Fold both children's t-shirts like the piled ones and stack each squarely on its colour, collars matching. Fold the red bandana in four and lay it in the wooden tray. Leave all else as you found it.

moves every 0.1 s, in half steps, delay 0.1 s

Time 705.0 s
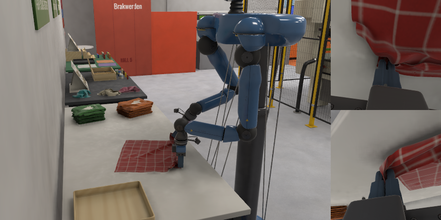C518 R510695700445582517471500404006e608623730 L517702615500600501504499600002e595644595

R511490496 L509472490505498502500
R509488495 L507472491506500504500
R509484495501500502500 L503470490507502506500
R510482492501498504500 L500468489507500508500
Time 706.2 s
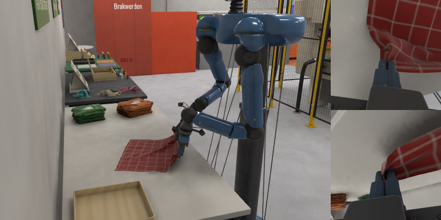C518 R513682697438577517473500404006e592619752 L515682610483597515506485599002e603643595

R484470498501500508500 L473470497502500510500
R482472498501498508500 L473470497502500510500
R482474498502498506500 L471472498504500509500
R480476497502500506500 L470474499503500507500
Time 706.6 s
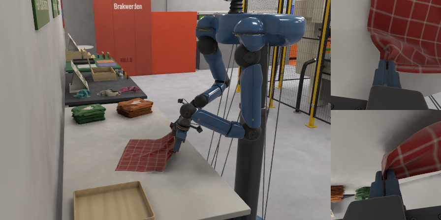C518 R510676697434573518474500403006e593619751 L510675609476596517507484598002e600644596

R473476497502500506500 L467476498500500506500
R472478500502498506500 L468478500500500504500
R483488500 L478486500
R494496500
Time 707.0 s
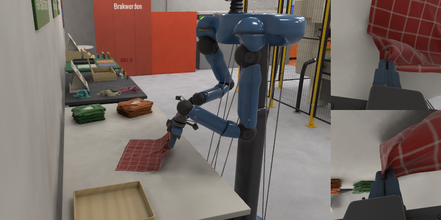C518 R505671696431570518475500403006e598621745 L503669609472594518508483598002e594644596

hold
hold
hold
hold
